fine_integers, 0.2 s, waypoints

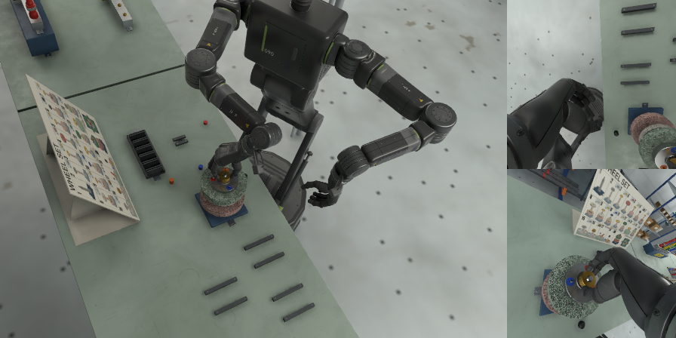R 483 66 1041, 0 0 -100, 50 -87 1, 30, tips 15 24 125, 24 70 126, 6 69 125, -10 42 57, -22 42 52. L 392 320 1047, 8 -75 -66, 1 -66 75, 40, tips 15 -19 124, 21 -74 125, 4 -75 125, -12 -75 122, -28 -77 109. Base. Camera 1213 455 2294, -53 -21 -82, -52 85 11
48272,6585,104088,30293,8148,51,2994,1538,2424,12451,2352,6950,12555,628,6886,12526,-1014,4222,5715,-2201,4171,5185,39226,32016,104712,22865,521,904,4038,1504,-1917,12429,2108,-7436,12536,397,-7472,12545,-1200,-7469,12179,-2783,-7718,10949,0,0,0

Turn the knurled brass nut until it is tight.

48290,6509,104154,29674,10169,35,3169,1541,2269,12453,2357,7043,12534,677,7036,12529,-984,4220,5762,-2169,4106,5262,39227,32036,104714,22863,525,909,4004,1514,-1906,12431,2102,-7385,12532,400,-7479,12541,-1195,-7445,12174,-2780,-7736,10948,5,-10,-2
